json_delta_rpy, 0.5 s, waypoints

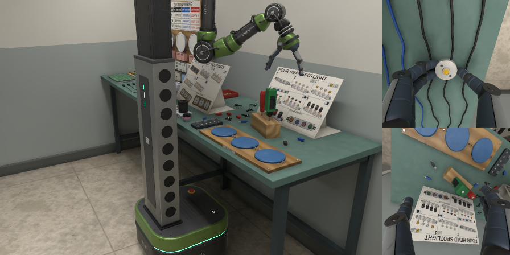R 279 -478 1129, 4 13 -99, -46 88 10, 126, tips 0 -75 146, 12 74 147, -12 74 147. L 81 680 817, 0 0 -100, -100 9 0, 38, tips 0 29 146, 12 -27 147, -12 -26 147. Base. Camera -744 -1515 1380, 45 83 -34, 87 -48 -2

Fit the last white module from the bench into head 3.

{"right": {"position": {"x": 0.3, "y": 0.3, "z": 0.1}, "rotation": {"roll": 0.1, "pitch": 0.0, "yaw": 0.0}, "thumb": {"thumb_x": 0.0, "thumb_y": 0.1, "thumb_z": 0.0}, "index": {"index_x": 0.0, "index_y": -0.1, "index_z": 0.0}, "middle": {"middle_x": 0.0, "middle_y": -0.1, "middle_z": 0.0}}, "left": {"position": {"x": 11.8, "y": -2.3, "z": 20.2}, "rotation": {"roll": -0.1, "pitch": -0.1, "yaw": 0.3}, "grip": 0.17, "thumb": {"thumb_x": 0.0, "thumb_y": -10.6, "thumb_z": -3.2}, "index": {"index_x": 0.0, "index_y": 7.9, "index_z": -2.5}, "middle": {"middle_x": 0.0, "middle_y": 8.6, "middle_z": -2.4}}, "base": {"forward": -0.2, "left": 0.1, "turn_left": 0.0}}
